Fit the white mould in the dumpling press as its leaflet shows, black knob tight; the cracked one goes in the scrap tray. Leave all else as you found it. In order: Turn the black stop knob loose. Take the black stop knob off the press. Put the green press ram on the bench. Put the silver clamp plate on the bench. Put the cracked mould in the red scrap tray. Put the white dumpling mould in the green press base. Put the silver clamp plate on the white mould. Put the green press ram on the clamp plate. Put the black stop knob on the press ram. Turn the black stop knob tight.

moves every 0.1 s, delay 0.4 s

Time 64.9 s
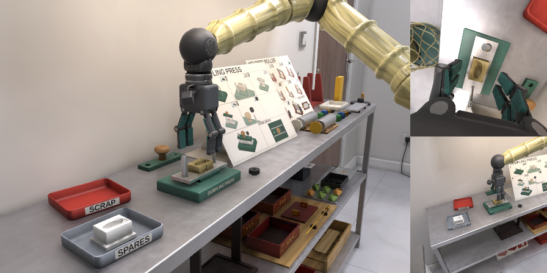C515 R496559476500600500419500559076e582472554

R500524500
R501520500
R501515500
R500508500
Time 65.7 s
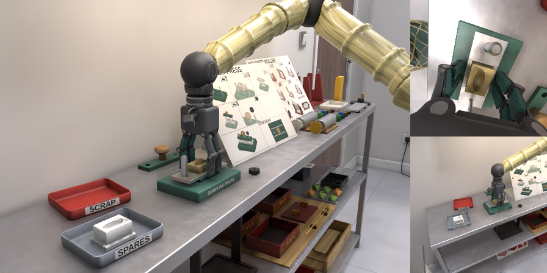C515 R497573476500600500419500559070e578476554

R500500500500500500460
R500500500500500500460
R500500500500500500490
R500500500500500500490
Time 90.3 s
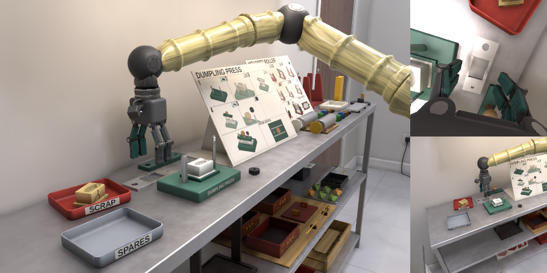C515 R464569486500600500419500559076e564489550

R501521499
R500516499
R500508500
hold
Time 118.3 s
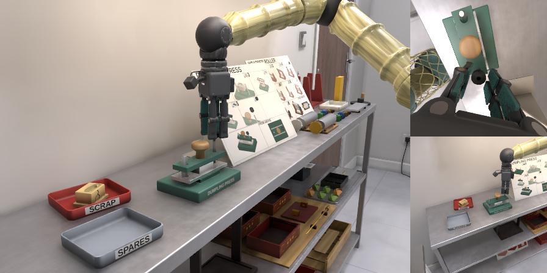C515 R505553488500600500453499588036e595475565

R500501500500448500500
R500501500499448500500
R500500500499448500500e495518507
R500500499500448500500
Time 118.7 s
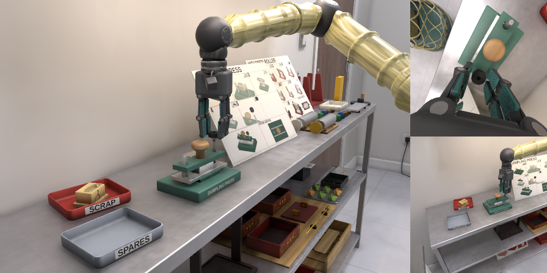C515 R505553488500600500404500528036e593484570

R500500499500448500500
R500500499500448500500
R500500500500448500500
R500500500500448500500e495515504
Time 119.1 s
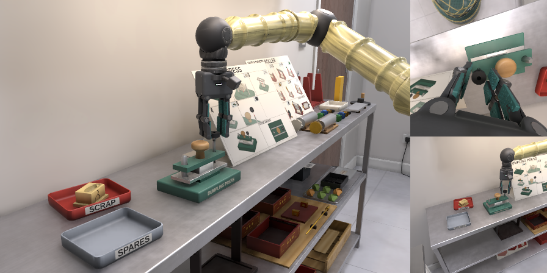C515 R505553488500600500413500451036e591491573

R500500499500448500500
R500500499500448500500
R500500499500448500500
R500500500500463500500
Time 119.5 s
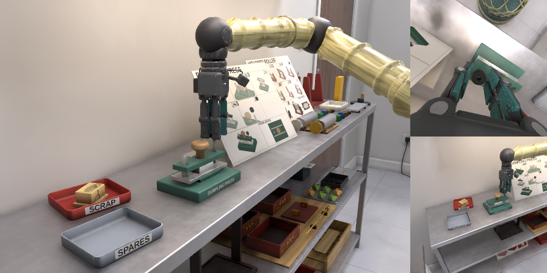C515 R505553488500600500474500403036e589497574

R500500500500485500500
hold
R500500499500500500464
hold
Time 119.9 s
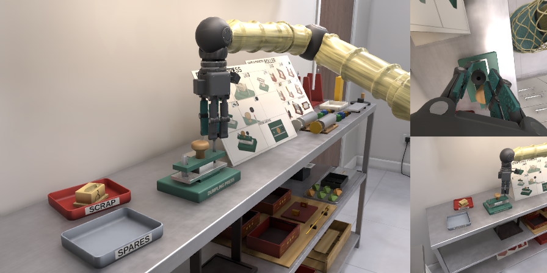C515 R505553488500600500548500412036e587502576

hold
hold
R500499500500501500500
R500500500500516500500
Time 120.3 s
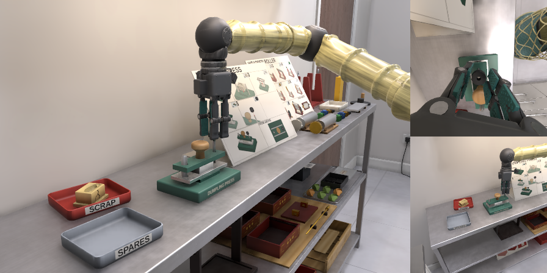C515 R505553488500600500554500416028e587503576

R500500500500537500500e502495499
R500500500500549500500
R500500500500552500500
R500500500500553500500
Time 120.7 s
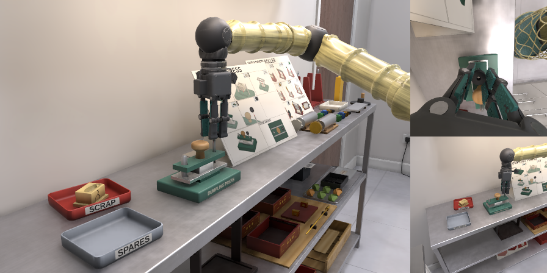C515 R505553488500600500551500414025e587503576

R500500500500553499500
R500500500501553499500
R500500500501552500500e503488496
R500500500501552500500
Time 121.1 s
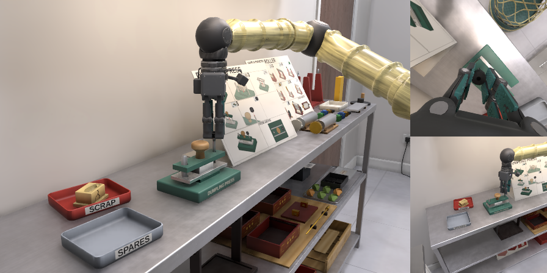C515 R505553488500600500481500402025e588499575

R500500500501552499500
R500500500501553499500
R500500500501552499500
R500500500501552499500
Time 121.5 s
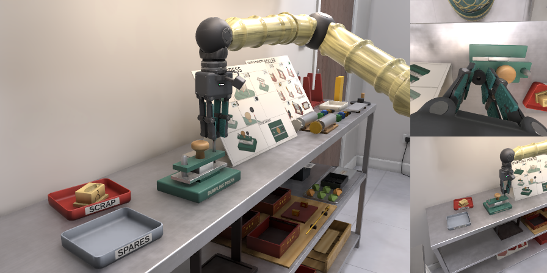C515 R505553488500600500416500445025e590494573

R500500500501552499500
R500500500500552499500
R500500500500553499500e504485492
R500500500501553499500
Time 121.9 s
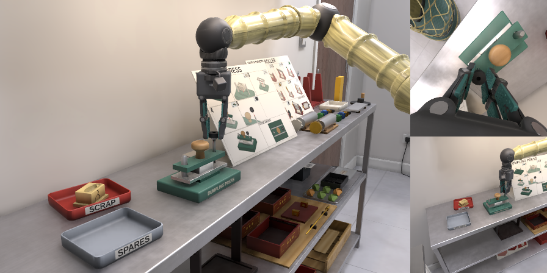C515 R505553488500600500402500521025e592487571

R500499500500554499500
R500499500500554499500
R500499500501555499500
R500499500501555500500
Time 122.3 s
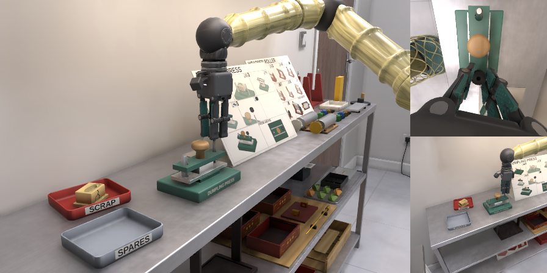C515 R505553488500600500447500585025e594479567

R500499500501555500500e505478484
R500499500501555499500
R500499500501555499500
R500499500501555499500
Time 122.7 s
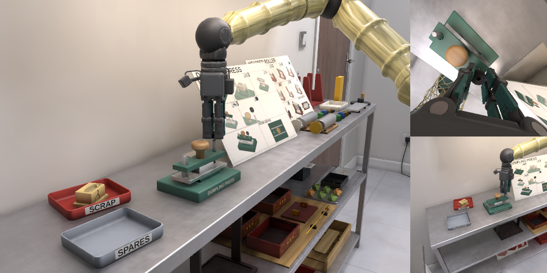C515 R505553488500600500526500597024e596470562

R500499500501555499500
R500499500501555499500
R500499500501555499500
R500499500501553499500
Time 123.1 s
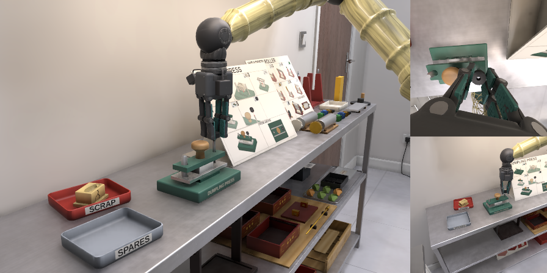C515 R505553488500600499589501545024e599460555

R500499500501534499500
R500499500501512499500
hold
hold
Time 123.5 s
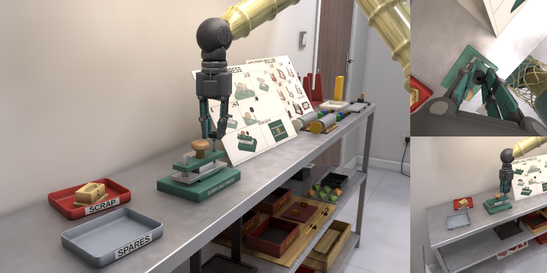C515 R505553488499600499594501465024e602448542

R500499500500500499510
hold
hold
hold
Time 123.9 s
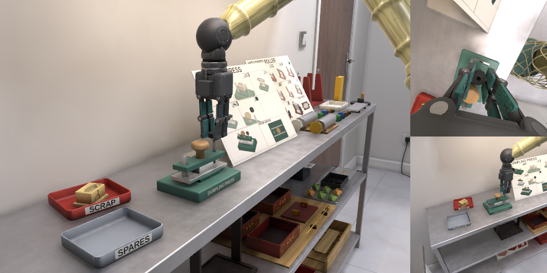C515 R505553487499600500584500446024e602444536

R500500499501489500500
R500500499500467500500
R500500500500451500500
R500501501500446500500
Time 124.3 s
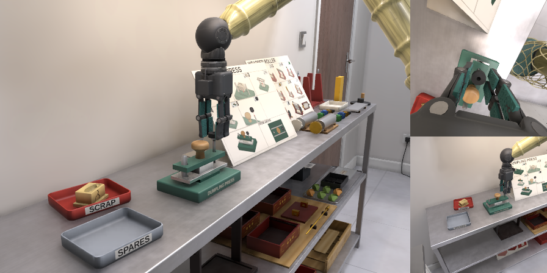C515 R505553488500600500584500446035e602444536

R500500500499446500500
R500500499499445500500
R500500500500445500500
R500501499500445500500
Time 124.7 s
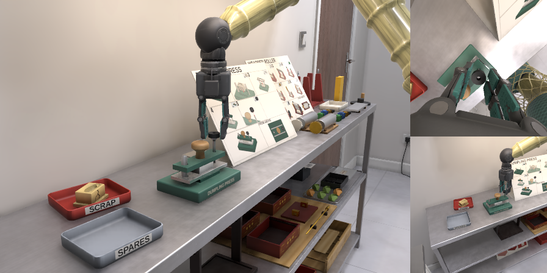C515 R505553488500600500600500497035e601450543

R500500499499446500500
R500500499499446500500
R500500500500445500500e494526518
R500501500500444500500
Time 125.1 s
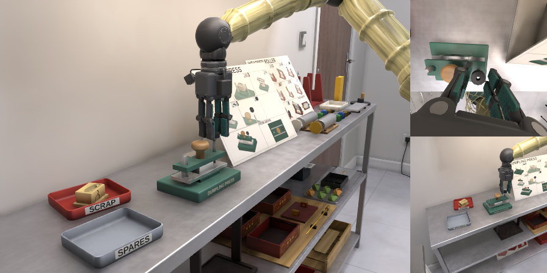C515 R505553488500600500569500572035e598461555

R500501499499445500500
R500500499499447500500
R500500499500448500500
R500500500500448500500
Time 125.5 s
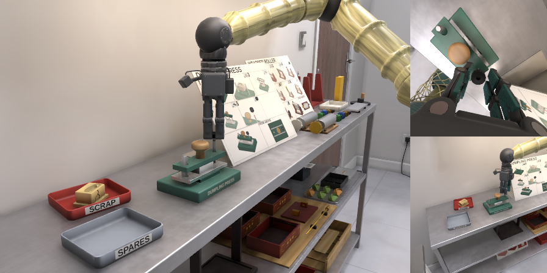C515 R505553488500600500494500600035e596472563

R500500500500447500500
R500500500499447500500
R500500499500448500500
R500500499500448500500
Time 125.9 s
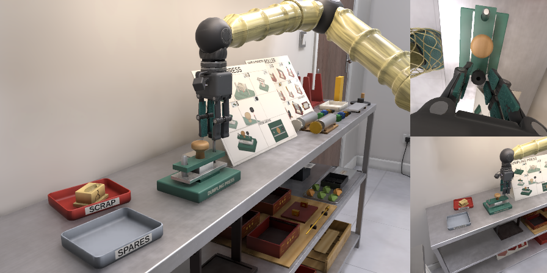C515 R505553487500600500424500565035e593481568

R500500499500448500500
R500500500499448500500e495518506
R500500500500448500500
R500500500500448500500
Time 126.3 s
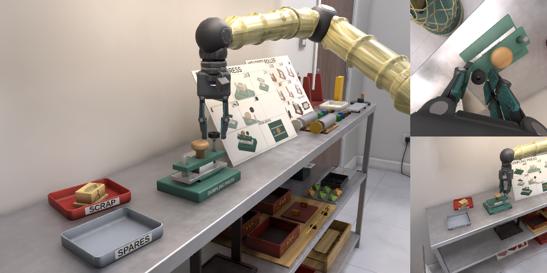C515 R505553488500600500400500500035e591488571

R500500499500448500500
R500500499500448500500
R500500499500448500500
R500500500500448500500e495515504
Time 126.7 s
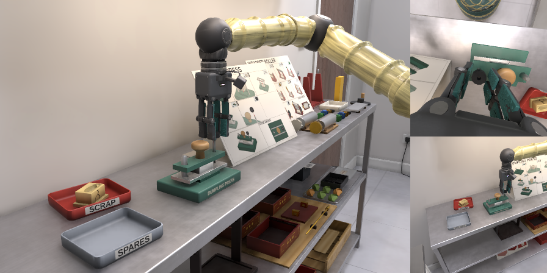C515 R505553488500600500430500429035e589495574

R500500500500448500500
R500501500500461500500
R500500499500483500500
R500499499500496500500
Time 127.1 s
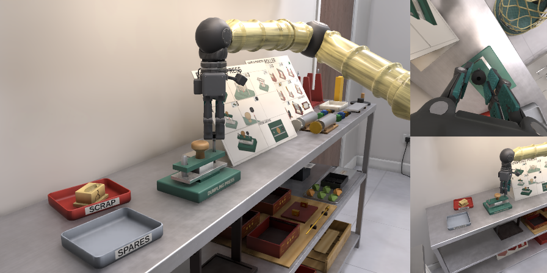C515 R505553488500600500511500401035e588500575

R500499499500500500465
hold
hold
R500500500
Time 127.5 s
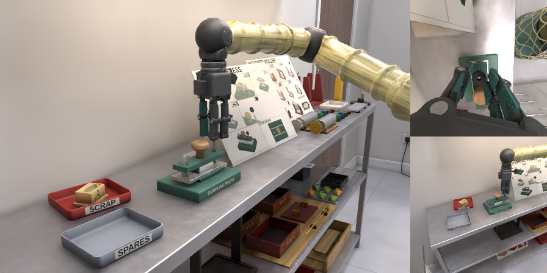C515 R505553488500600500554500416035e586504576

hold
R500500500500514500500
R500500500500535500500
R500500500501548500500
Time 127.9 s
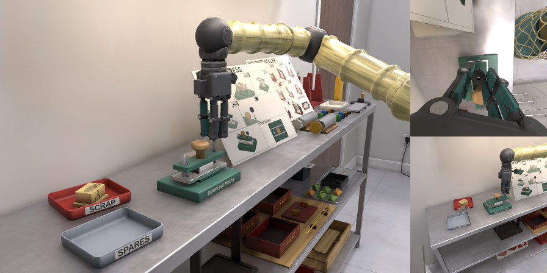C515 R505553488500600500553500415027e586504576

R500500500501552500500e503490497
R500500500500553500500
R500500500500553500500
R500500500501552499500
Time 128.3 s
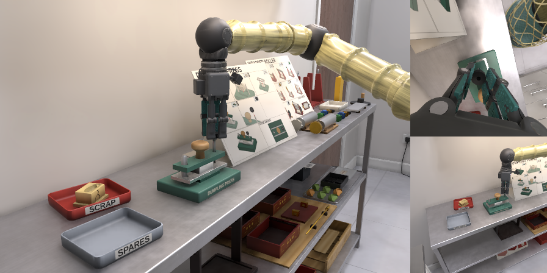C515 R505553488500600500522500402027e587502576

R500500500501553499500
R500500500501552500500
R500500500501552499500
R500500500501553499500e502487495
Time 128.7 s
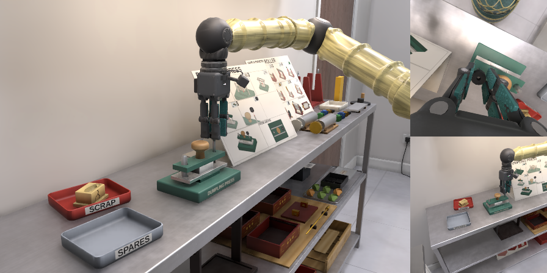C515 R505553488500600500445500416027e589497575

R500500500501552499500
R500500500501552499500
R500500500501552499500
R500500500501553499500
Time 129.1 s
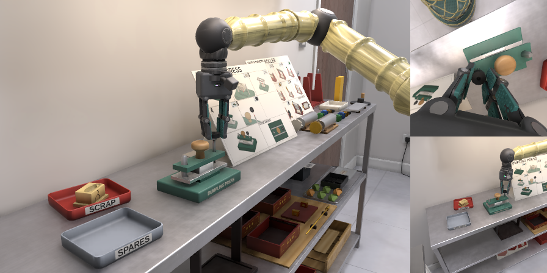C515 R505553488500600500402500480027e591491572

R500500500500553499500
R500500500500552499500
R500500500500552499500e503484490
R500500500500552499500
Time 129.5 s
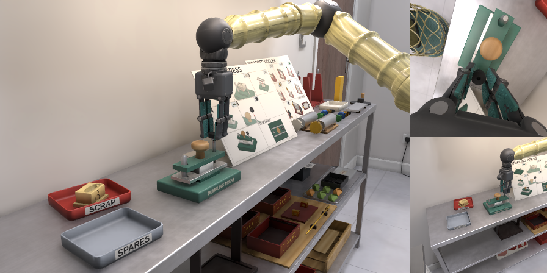C515 R505553488499600500417500556027e593484570

R500500500500553499500
R500500500500554499500
R500500500500555499500
R500500500500555499500
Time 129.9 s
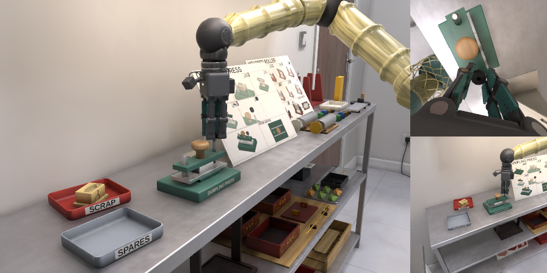C515 R505553488499600500482500598027e595476566

R500500500501555499500
R500500500501555499500e504476479
R500500500501555499500
R500500500501554499500
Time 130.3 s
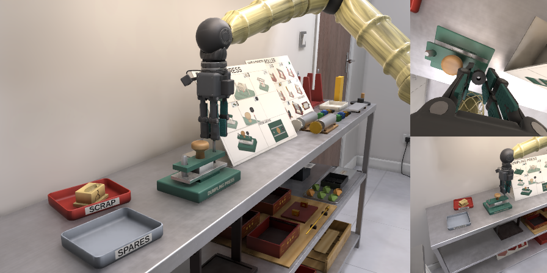C515 R505553488500600500560501580027e597467559

R500500500501555499500
R500500500501554499500
R500500500501538499500
R500500500501516499500
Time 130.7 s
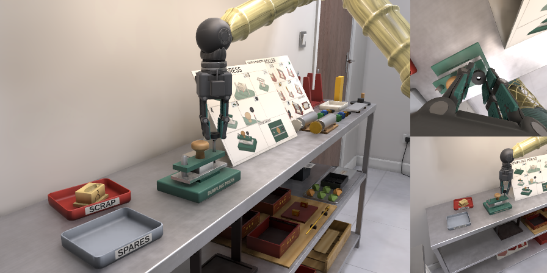C515 R505553488500600499600500510027e600456551

hold
hold
R500500500500500499510
R500500500500500499508
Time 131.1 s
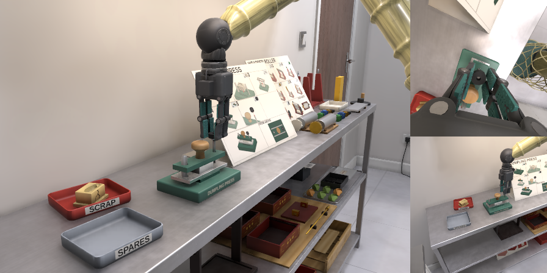C515 R505554488499600500585500447027e602446538

hold
hold
R500499499500493500500
R500500499500472500500
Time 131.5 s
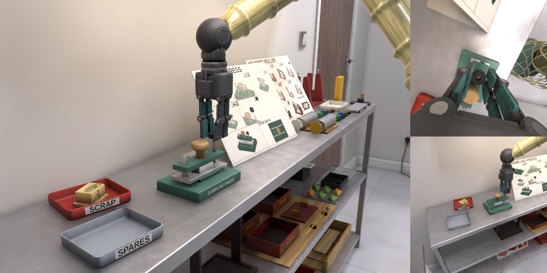C515 R505554488500600500584500446035e602445538

R500500500500453500500
R500501501500446500500
R500500500500445500500
R500500499500446500500
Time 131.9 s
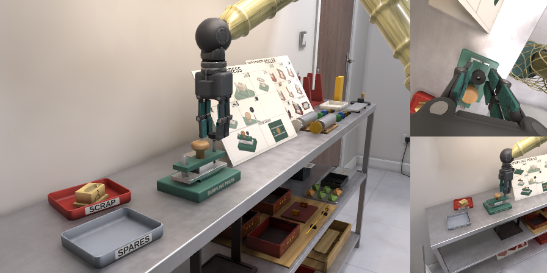C515 R505553487500600500589500455035e602446538

R500500499499446500500
R500501500499445500500
R500500500499445500500
R500500499500446500500
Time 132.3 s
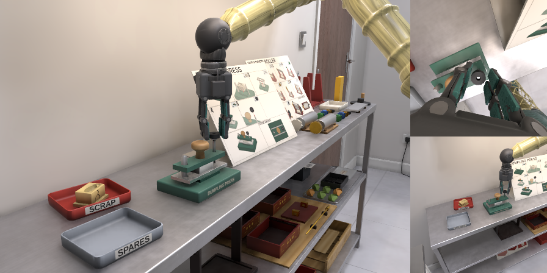C515 R505553488500600501594500534035e599456550

R500500499500445500500
R500500500499446500500e494525516
R500500500499447500500
R500501500500448500500
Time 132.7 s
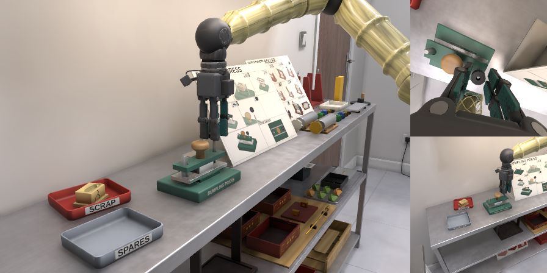C515 R505553488500600500539500592035e597467560

R500500498500448500500
R500500499499448500500
R500500500499448500500
R500501500500447500500
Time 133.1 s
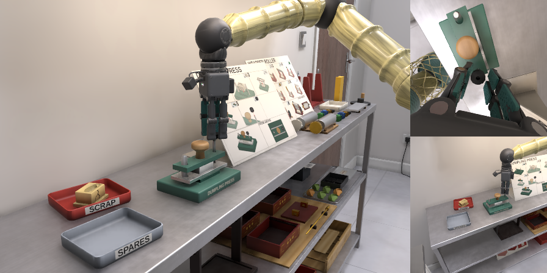C515 R505553488500600500460500591035e594477566

R500500499500448500500
R500500499500448500500e495518507
R500500500500448500500
R500500500499448500500
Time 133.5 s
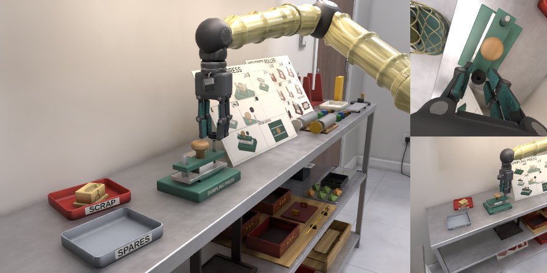C515 R505553488500600500406500535035e592485570

R500500499499448500500
R500500499500448500500
R500500500500448500500
R500500500500447500500
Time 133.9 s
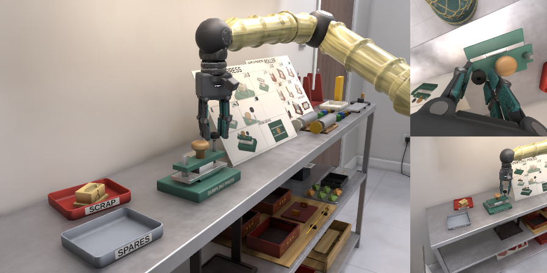C515 R505554488500600500406500467035e590492573

R500500499500448500500e495515504
R500500499500448500500
R500500499500448500500
R500500500500456500500
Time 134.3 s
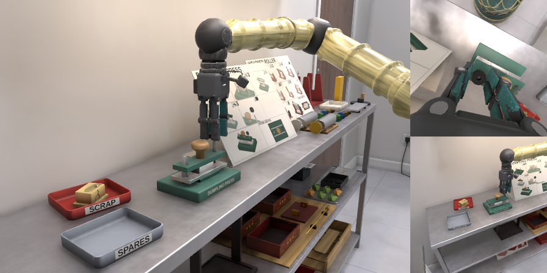C515 R505554488500600500466500406035e588498574

R500500499500476500500
R500500499
hold
R500500500500500500465
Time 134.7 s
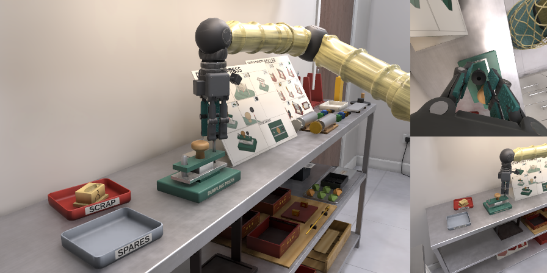C515 R505553488500600500534500406035e587503576

R500500500
hold
hold
R500499500500509500500
